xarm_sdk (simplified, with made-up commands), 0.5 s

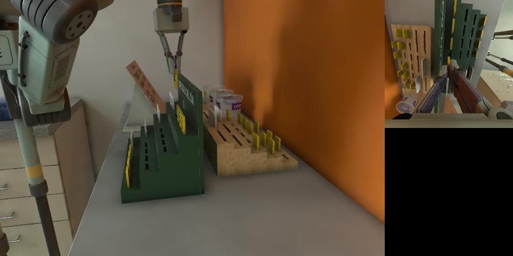R 566 19 288, 3 0 -100, -99 -10 -2, 4. Base. Camera 504 -763 359, 13 95 -30, 99 -14 -4
arm.set_servo_cartesian([566.2, 18.8, 287.8, -178.6, -0.3, -84.2])
arm.set_gripper_position(27)
base.move(0.0, 0.0, 0.0)

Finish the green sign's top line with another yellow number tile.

arm.set_servo_cartesian([563.2, 19.3, 222.6, -178.6, 0.1, -89.0])
arm.set_gripper_position(0)
base.move(-0.1, 0.2, 0.0)
